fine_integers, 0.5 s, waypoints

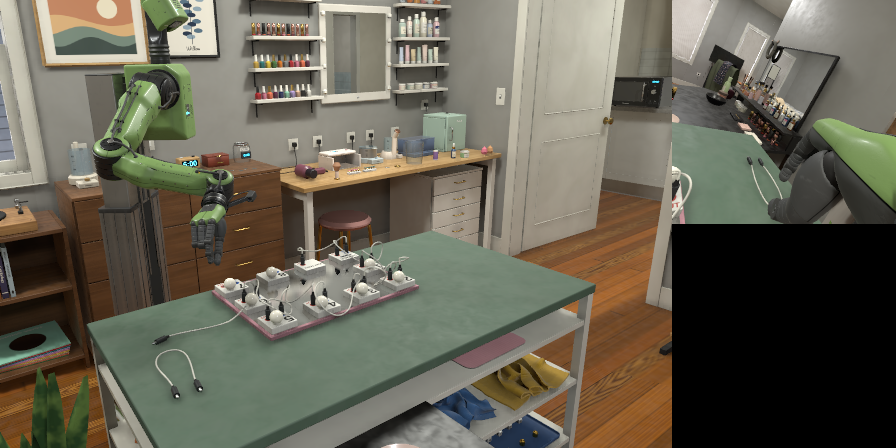R 364 -685 993, 9 -45 -89, -12 -89 44, 12, tips 15 28 124, 16 66 125, 6 43 74, -10 40 66. Base. Camera 688 -1806 1415, -4 96 -29, 100 4 -2
36377,-68548,99304,26665,-1386,1610,1167,1478,2793,12440,1552,6583,12516,635,4336,7412,-1012,4020,6564,0,0,0

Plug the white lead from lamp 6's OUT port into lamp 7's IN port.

32351,-72813,99309,25754,3045,-4699,1158,1495,2801,12442,1533,6533,12497,619,4360,7380,-1020,4013,6521,2,0,-4
